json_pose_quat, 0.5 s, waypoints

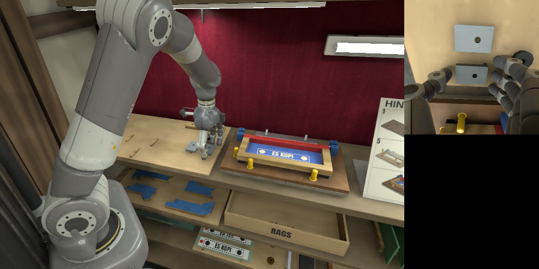R 508 196 36, 0 0 -100, 78 63 0, 72, tips 0 -48 176, 30 46 178, 0 46 178, -30 46 178. Camera 116 -448 582, 42 73 -54, 85 -52 -5
{"arm": {"position": [0.508, 0.196, 0.036], "rotation": [0.000, -0.431, -0.902, 0.001], "gripper": 0.072, "thumb": [0.000, -0.048, 0.176], "index": [0.030, 0.046, 0.178], "middle": [0.000, 0.046, 0.178], "ring": [-0.030, 0.046, 0.178]}}

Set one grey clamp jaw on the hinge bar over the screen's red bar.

{"arm": {"gripper": 0.041, "thumb": [0.000, -0.034, 0.174], "index": [0.030, 0.036, 0.177], "middle": [0.000, 0.035, 0.177], "ring": [-0.030, 0.035, 0.177]}}
